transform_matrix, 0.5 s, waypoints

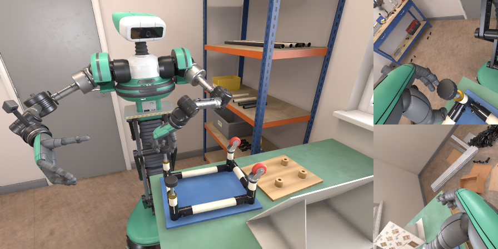R 597 -243 1191, 26 96 -12, 84 -29 -46, 96, tips 15 -12 123, 21 106 124, 4 106 125, -13 107 122, -28 104 102. L 422 13 1055, 0 0 -100, 47 89 -1, 42, tips 15 -19 124, 23 -78 126, 7 -74 125, -10 -40 66, -21 -39 60. Base. Camera 1095 -72 1477, -87 23 -42, 28 96 -4
right matrix: 0.478 0.838 0.263 0.597 -0.018 -0.290 0.957 -0.243 0.878 -0.462 -0.124 1.191; gripper: 0.096; thumb: 0.015 -0.012 0.123; index: 0.021 0.106 0.124; middle: 0.004 0.106 0.125; ring: -0.013 0.107 0.122; little: -0.028 0.104 0.102
left matrix: -0.885 0.465 -0.004 0.422 0.465 0.885 -0.004 0.013 0.002 -0.005 -1.000 1.055; gripper: 0.042; thumb: 0.015 -0.019 0.124; index: 0.023 -0.078 0.126; middle: 0.007 -0.074 0.125; ring: -0.010 -0.040 0.066; little: -0.021 -0.039 0.060
base: 0.000 0.000 0.000

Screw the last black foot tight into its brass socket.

right matrix: 0.476 0.839 0.263 0.594 -0.015 -0.291 0.957 -0.239 0.880 -0.459 -0.126 1.194
left matrix: -0.903 0.429 -0.004 0.396 0.429 0.903 -0.006 0.019 0.001 -0.007 -1.000 1.052; gripper: 0.046; thumb: 0.015 -0.016 0.124; index: 0.023 -0.077 0.125; middle: 0.007 -0.077 0.125
base: -0.001 0.001 0.000
